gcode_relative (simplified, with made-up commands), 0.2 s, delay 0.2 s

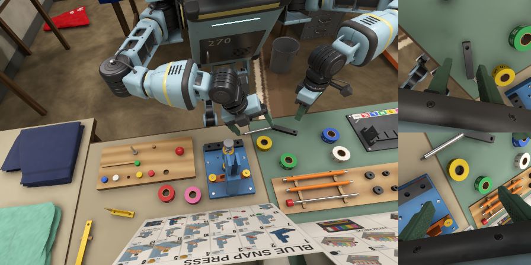R 513 -8 151, 10 46 -88, 12 88 47, 100. L 459 182 108, 11 -5 -99, 64 -76 11, 40. Base. Camera 874 -173 734, -54 -2 -84, 11 99 -9

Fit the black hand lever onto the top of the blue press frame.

T1 G91 G1 X12.5 Y-22.1 Z18.1 A6.7 B8.1 C-10.9 S100.3
T2 G91 G1 X1.1 Y-11.5 Z-18.6 A0.7 B1.8 C5.4 S39.5
